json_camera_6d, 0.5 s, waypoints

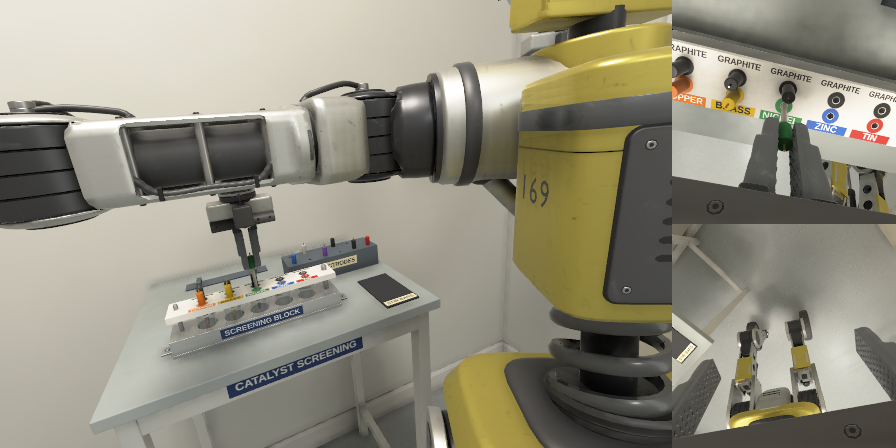R 429 -242 594, 11 96 27, 98 -6 -19, 110. L -162 70 572, 11 96 27, 92 -20 34, 11. Base. Camera 346, -11 -96 -27
{"right": {"position": [0.429, -0.242, 0.594], "rotation": [0.168, -0.287, 0.943, 0.980, -0.058, -0.192], "gripper": 0.110}, "left": {"position": [-0.162, 0.070, 0.572], "rotation": [-0.380, -0.212, 0.901, 0.918, -0.204, 0.339], "gripper": 0.011}, "base": [0.000, 0.000, 0.000]}

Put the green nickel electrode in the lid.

{"right": {"position": [0.429, -0.243, 0.594], "rotation": [0.168, -0.287, 0.943, 0.980, -0.058, -0.192], "gripper": 0.110}, "left": {"position": [-0.160, 0.084, 0.576], "rotation": [-0.380, -0.212, 0.900, 0.918, -0.205, 0.340], "gripper": 0.008}, "base": [0.000, 0.000, 0.000]}
